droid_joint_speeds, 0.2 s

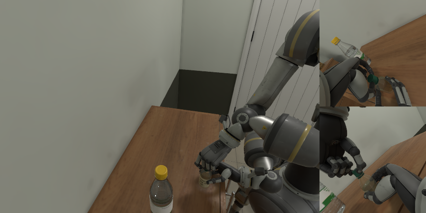R joints 31 10 -58 77 122 98 1, 585 -123 46, 97 -17 -18, -17 -98 4, 30, tips 13 18 104, 17 60 106, 4 60 105, -9 59 102, -22 53 91. L joints 70 5 -82 82 25 -78 71, 588 -124 91, 0 0 -100, -99 13 0, 6, tips 7 -27 91, 16 -53 92, 5 -37 53, -9 -36 47, -18 -35 42. Torso joints 258. Camera 922 158 581, -42 -74 -52, -87 49 -1

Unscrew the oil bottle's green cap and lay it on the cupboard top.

[0.00, 0.00, 0.00, 0.00, 0.00, 0.00, 0.00, 0.82, 0.000, 0.000, 0.000, 0.000, 0.000, 0.000, 0.000, 0.000, 0.000, 0.000, 0.000, 0.000, 0.000, 0.000, 0.000, -0.04, -0.08, 0.03, -0.04, -0.13, -0.22, 0.29, 1.00, 0.000, 0.000, 0.000, 0.000, 0.000, 0.000, 0.000, 0.000, 0.000, 0.000, 0.000, 0.000, 0.000, 0.000, 0.000, 0.000]
